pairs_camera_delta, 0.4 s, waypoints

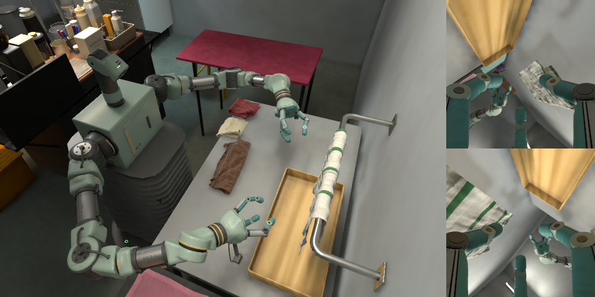R 114 192 854, 80 -22 56, -59 -44 68, 59, tips 0 -37 147, 32 19 146, -32 19 147. L 261 -53 1074, 14 89 -43, 97 -20 -10, 60, tips 0 38 147, 33 -19 147, -33 -19 147. Base. Camera 1769, -4 -68 -73

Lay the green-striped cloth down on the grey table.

R: position x=+0 y=+0 z=+0 rotation rx=-0.1 ry=+0.0 rz=+0.0 grip=+1 thumb thumb_x=+0 thumb_y=+1 thumb_z=+0 index index_x=+0 index_y=+0 index_z=+0 middle middle_x=+0 middle_y=+0 middle_z=+0 | L: position x=+0 y=+0 z=+0 rotation rx=-0.1 ry=+0.0 rz=+0.0 grip=-1 thumb thumb_x=+0 thumb_y=+0 thumb_z=+0 index index_x=+0 index_y=+0 index_z=+0 middle middle_x=+0 middle_y=+0 middle_z=+0 | base forward=+29 left=-67 turn_left=-0.1
